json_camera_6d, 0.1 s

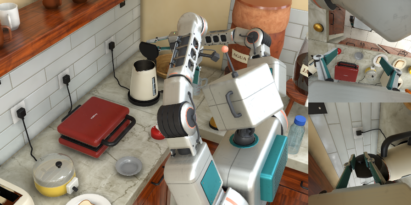R -17 -307 2090, -90 5 42, 29 80 52, 32. L 118 -34 1425, -2 81 58, -46 51 -73, 144. Camera 1262, 2 -81 -58
{"right": {"position": [-0.017, -0.307, 2.090], "rotation": [0.311, -0.598, 0.739, 0.290, 0.800, 0.525], "gripper": 0.032}, "left": {"position": [0.118, -0.034, 1.425], "rotation": [0.887, 0.286, -0.364, -0.462, 0.509, -0.726], "gripper": 0.144}}

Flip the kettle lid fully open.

{"right": {"position": [-0.017, -0.306, 2.091], "rotation": [0.311, -0.598, 0.739, 0.292, 0.800, 0.525], "gripper": 0.046}, "left": {"position": [0.118, -0.034, 1.425], "rotation": [0.887, 0.283, -0.365, -0.462, 0.509, -0.726], "gripper": 0.144}}
